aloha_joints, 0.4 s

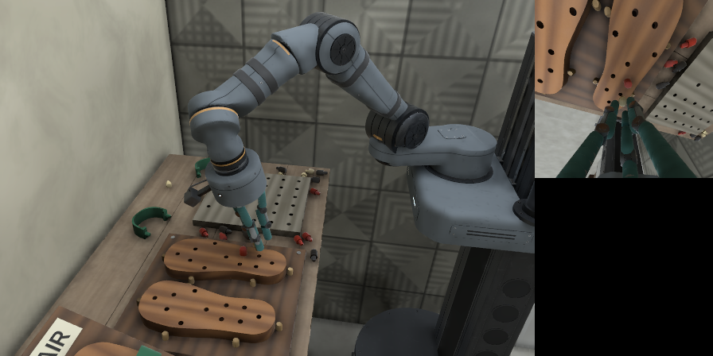R joints -13 -27 38 83 -26 89 127, 476 255 68, -21 -17 -96, 90 -41 -13, 19. Torso joints 694. Camera 340 926 648, 15 -83 -54, -98 -17 0
[-0.221, -0.473, 0.663, 1.447, -0.450, 1.551, 2.214, 0.15, 0.694]

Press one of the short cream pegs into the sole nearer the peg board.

[-0.222, -0.477, 0.670, 1.462, -0.432, 1.529, 2.254, 0.13, 0.694]
